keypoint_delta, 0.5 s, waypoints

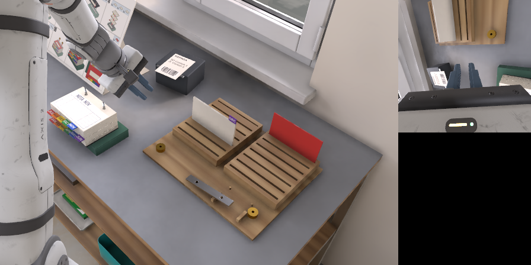R -96 658 808, 47 83 30, -57 55 -61, 16. Camera 826, 4 70 71, 100 -6 0

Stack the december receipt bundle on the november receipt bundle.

R736498540393561433385522425
